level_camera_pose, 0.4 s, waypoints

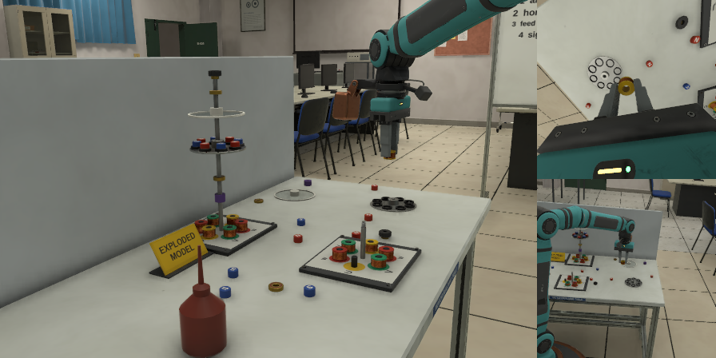R 272 206 1116, 1 100 0, -62 0 -78, 26. Camera 358, 0 23 97, 100 2 0
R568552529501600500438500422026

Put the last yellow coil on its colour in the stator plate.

R552546489500600500439500421018
